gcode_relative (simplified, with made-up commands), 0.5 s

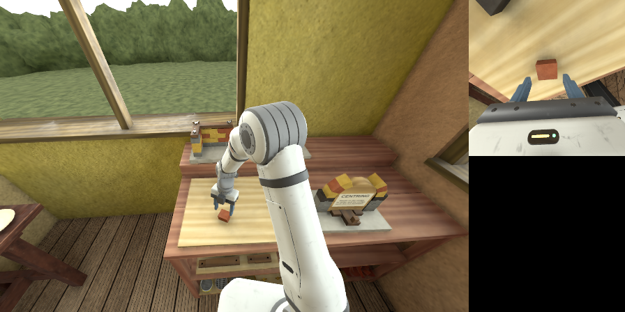R 424 266 87, -17 5 -98, -27 -96 0, 65. Base. Head 8 39. Camera 8 161 753, 77 10 -63, 13 -99 0

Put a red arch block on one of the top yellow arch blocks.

G91 G1 X-0.7 Y-1.1 Z-32.8 A0.0 B0.0 C0.5 S64.8
